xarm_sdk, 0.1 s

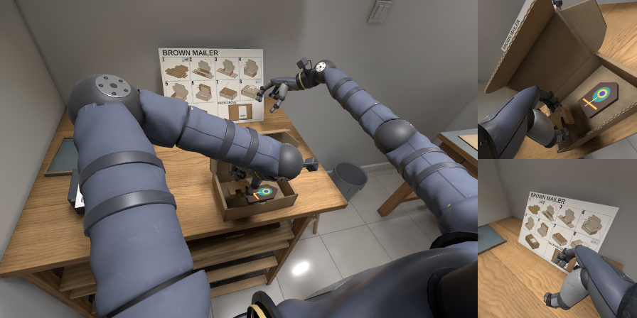R 757 -149 993, -14 54 -83, 96 29 3, 63, tips 15 8 124, 24 86 125, 6 85 125, -10 40 66, -21 39 60. L 449 30 930, -1 21 -98, -100 -3 0, 39, tips 15 -18 124, 24 -74 125, 6 -71 125, -10 -42 56, -22 -42 51. Base. Camera 75 212 1437, 66 -28 -70, -28 -95 11
right.set_servo_cartesian([757.0, -148.6, 992.9, 177.8, -33.8, 108.1])
right.set_gripper_position(555)
right.move_thumb(15.2, 7.8, 124.1)
right.move_index(23.8, 85.9, 125.4)
right.move_middle(5.9, 85.2, 125.1)
right.move_ring(-10.1, 40.3, 66.0)
right.move_little(-21.2, 39.0, 59.8)
left.set_servo_cartesian([448.9, 29.6, 929.7, -180.0, 11.9, -88.6])
left.set_gripper_position(343)
left.move_thumb(14.9, -18.5, 124.2)
left.move_index(23.9, -73.7, 125.3)
left.move_middle(6.3, -70.8, 124.9)
left.move_ring(-10.4, -42.3, 56.3)
left.move_little(-21.9, -41.6, 51.4)
base.move(0.0, 0.0, 0.0)

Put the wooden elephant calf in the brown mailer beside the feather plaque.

right.set_servo_cartesian([757.1, -148.5, 993.0, 177.8, -33.8, 108.1])
right.set_gripper_position(557)
right.move_thumb(15.1, 8.0, 124.2)
right.move_index(23.6, 86.1, 125.4)
right.move_middle(5.9, 85.4, 125.1)
right.move_ring(-10.1, 40.4, 66.1)
right.move_little(-20.9, 39.0, 59.6)
left.set_servo_cartesian([452.6, 30.4, 918.5, -180.0, 11.9, -88.6])
left.set_gripper_position(211)
left.move_thumb(16.2, -36.0, 120.6)
left.move_index(22.8, -63.1, 123.3)
left.move_middle(5.5, -63.2, 122.1)
left.move_ring(-10.1, -42.1, 56.4)
left.move_little(-21.2, -40.7, 52.2)
base.move(0.1, 0.0, 0.0)
